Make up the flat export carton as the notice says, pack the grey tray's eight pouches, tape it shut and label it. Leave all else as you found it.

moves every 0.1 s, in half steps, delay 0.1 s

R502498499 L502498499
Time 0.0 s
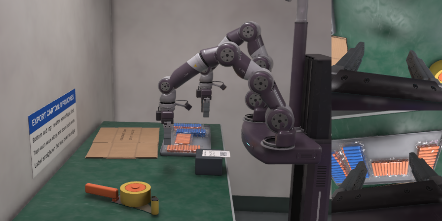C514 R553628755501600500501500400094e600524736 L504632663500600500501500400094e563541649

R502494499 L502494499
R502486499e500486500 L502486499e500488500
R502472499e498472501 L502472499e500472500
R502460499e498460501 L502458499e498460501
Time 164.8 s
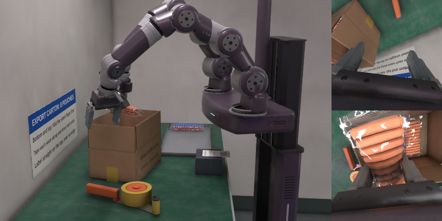C514 R455601654490599504534499594060e511499673 L446596600476591535418500442094e517506590

R502576501
R502586500
R502596500
R502604501
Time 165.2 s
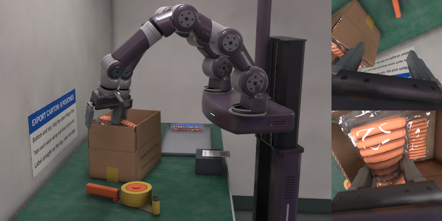C514 R455619654490599504534499594060e505508670 L446596600476591535418500442094e517506590

R502604501
R500602502
R502598501
R502580501
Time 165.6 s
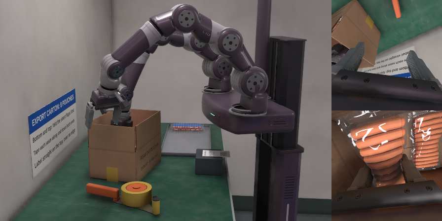C514 R455640654491599504534499594060e496522667 L446597600476591535418500442094e517506590

R502562500
R502548500
R502540500498500500534
R502522501
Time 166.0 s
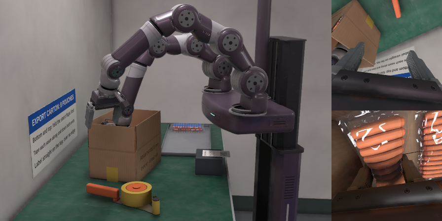C514 R456654654490599504534499594060e492534665 L446597600476591535418500442094e517506590

R500506502
hold
hold
hold
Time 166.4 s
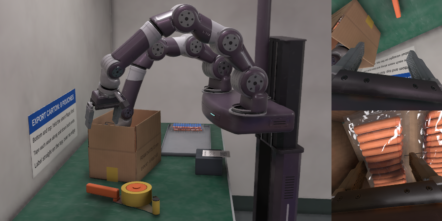C514 R455656654491599504534500594094e491537665 L446596600476591535418500442094e517506590

hold
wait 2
R502466500
R502432500
R502404500
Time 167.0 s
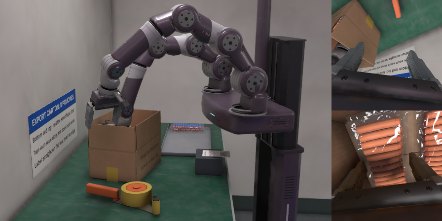C514 R455651654490599503534500594094e492535665 L446597600476591535418501442094e517506590

R502390501
R502378501
R502372501
R502368501
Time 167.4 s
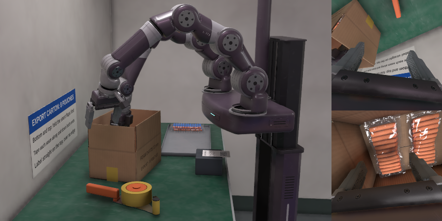C514 R455629654490599503534500594094e498518668 L446597600476591535418501442094e517506590

R503368503502502500500
R507376519502508500500
R510390541500518498500
R518428578500536498500
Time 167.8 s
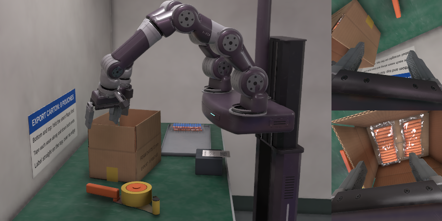C514 R456603657489599504537500593094e510502673 L446597600476591535418501442094e517506590

R528468611502552500500
R534492628502560500500
R537498631502560500500
R537500629502560500500
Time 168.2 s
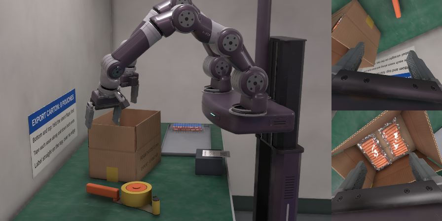C514 R461596678492599507568501574094e517494683 L446596601476591535418501442094e517506590

R541502628502560500500
R544504627502560500500
R546506627502558500500
R550512624502558500500
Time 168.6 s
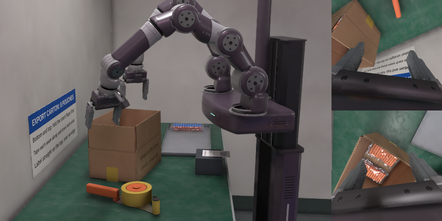C514 R469597704495599510592501540094e521491694 L446596601476591535418501442094e517506590

R551520621504556499500
R553528619504556499500
R555534618503554497500
R556536616502554500500
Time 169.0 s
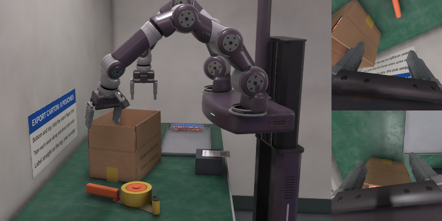C514 R479602729500599511600500501094e522492705 L446596601476591535418501442094e517506590

R560536615502554500500
R561536612504554499500
R565534611504554499500
R565534610504554499500
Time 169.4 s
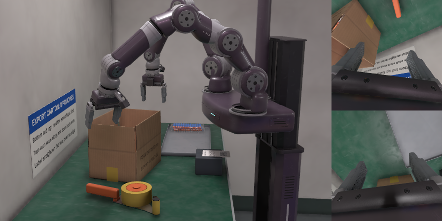C514 R491610752504599511593500464094e522497719 L446596601476591535418500442094e517506590

R567536609504554499500
R570536606504554499500
R574536605502554500500
R575534603501554498500
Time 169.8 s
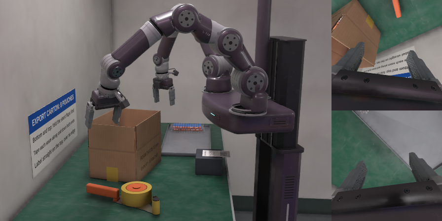C514 R504618774509599508573500431094e524504734 L446596601476591535418500442094e517506590

R577534600501554498500
R578536598504554499500
R580536597504556499500
R582536595504556499500
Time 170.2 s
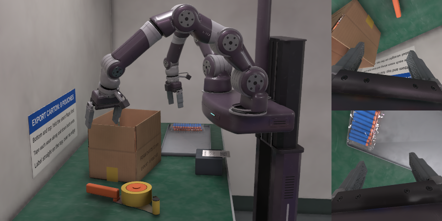C514 R519625794512599504541499409094e530514749 L446596601476591535418500442094e517507590

R583536592501556498500
R585536592501556498500
R580534587502552500500
R553522555504534499500
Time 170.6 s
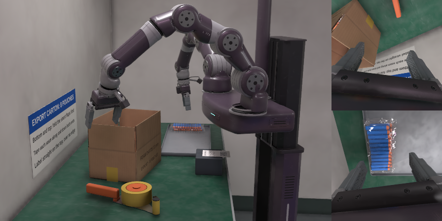C514 R535633814514599499503498400094e539528762 L446596601476591535418500442094e517507590

R523508519
hold
hold
R502498500
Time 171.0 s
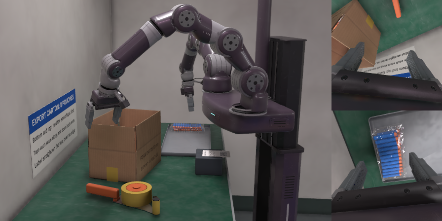C514 R540635818514599499493500400094e543535766 L446596601476591535418500442094e517507590

hold
hold
R502498501
hold
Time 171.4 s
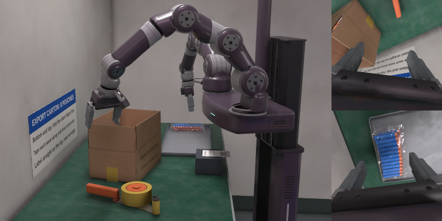C514 R540635819514599499493500400094e543535766 L446596601476591535418500442094e517507590

hold
hold
R491534496501500510500
R482572492501500518500
R479586491501502520500
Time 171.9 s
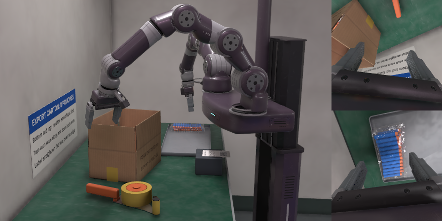C514 R539637819512599499493500400094e543537767 L446596601476591535418500442094e517507590

R482578492502502518500
R490564494e503542514 Le500502500
R497548495501500506500
R500534494
